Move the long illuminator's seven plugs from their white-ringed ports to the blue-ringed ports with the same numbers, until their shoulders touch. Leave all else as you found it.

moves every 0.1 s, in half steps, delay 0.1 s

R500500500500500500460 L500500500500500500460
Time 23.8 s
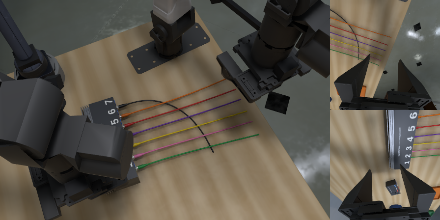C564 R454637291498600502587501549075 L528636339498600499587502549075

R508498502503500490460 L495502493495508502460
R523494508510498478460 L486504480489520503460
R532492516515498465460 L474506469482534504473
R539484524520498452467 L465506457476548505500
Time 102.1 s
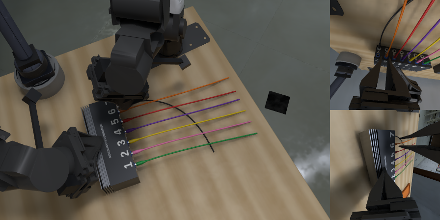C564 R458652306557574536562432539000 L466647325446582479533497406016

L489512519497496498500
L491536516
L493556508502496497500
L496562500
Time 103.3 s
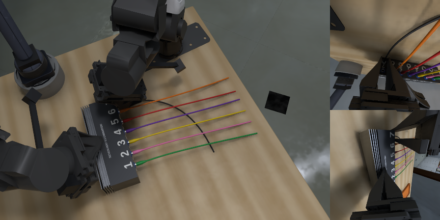C564 R458652306557574536562432539000 L464658329447582480533498406016

L500504500500500500484
L498498499499502502500
L497496498
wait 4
L522512517507498488500
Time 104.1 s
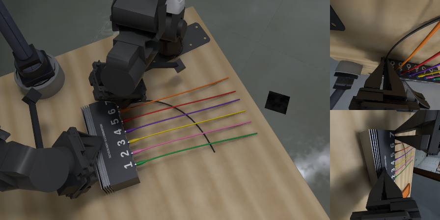C564 R458652306557574536562432539000 L464658329447582480533498406005

L547524535514494476500
L559530542516492472500
L566532546517492470500
L562526542515496474500
L552518534511498481500
L535500515502502492500
L517480498492508502500
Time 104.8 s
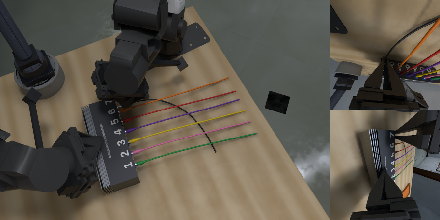C564 R458652306557574536562432539000 L466658330449584479534498406005

L510470490489506508500
L506462481484506512500
hold
L497470485
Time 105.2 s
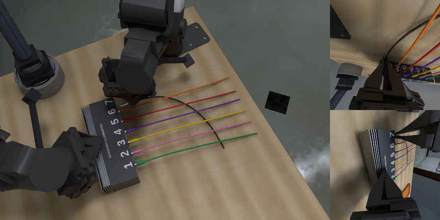C564 R458652306557574536562432539000 L470657330450583478535496406005

hold
hold
L493484501500502504500
L492482502503500502500
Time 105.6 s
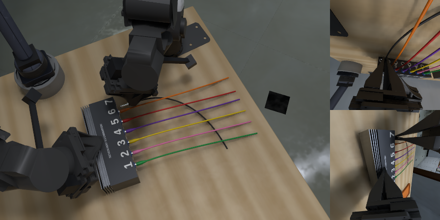C564 R458652306557574536562432539000 L470655329448582476534494406005

L491480504
L491476504503500502500
L490476501
L490478501
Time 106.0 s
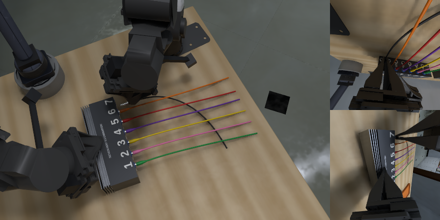C564 R458652306557574536562432539000 L470654329447582477533495406005

L492480498
L492482498499500502500
hold
hold
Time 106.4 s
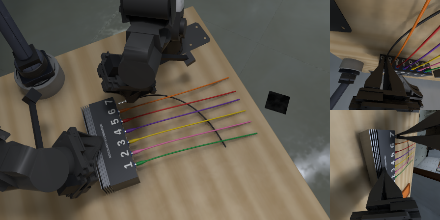C564 R458652306557574536562432539000 L469653330447582478533496406005

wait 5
L494488494497502505500
L494490494496504507500
L491490495497504510500
L486490497498506512500
L483488497497506514500
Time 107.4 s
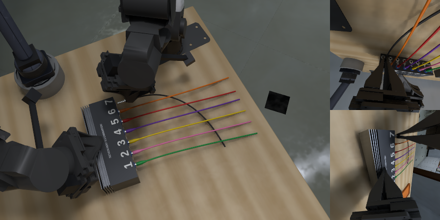C564 R458652306557574536562432539000 L469653330446581478533496406005

L481486496
L480484486495504509500
L477480476490500506500
L461468467485504510500
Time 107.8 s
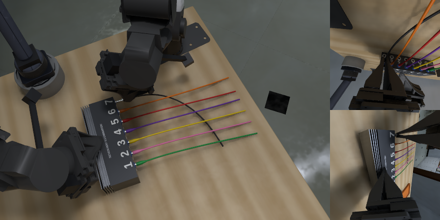C564 R458652306557574536562432539000 L468652330443580479532497405005

L446456458482506515500
L444454457481508517500
hold
hold
